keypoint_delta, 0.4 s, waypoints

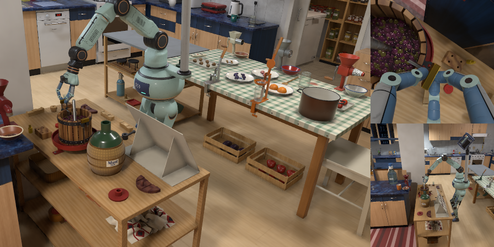R -573 788 1768, -24 92 -32, -75 3 66, 8, tips 0 -16 146, 7 8 143, -6 8 142. Base. Camera 1021, 4 44 90, 100 -8 0

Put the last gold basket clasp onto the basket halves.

R497503501499501503510501493t500511495i495494497m505494497 B500500500
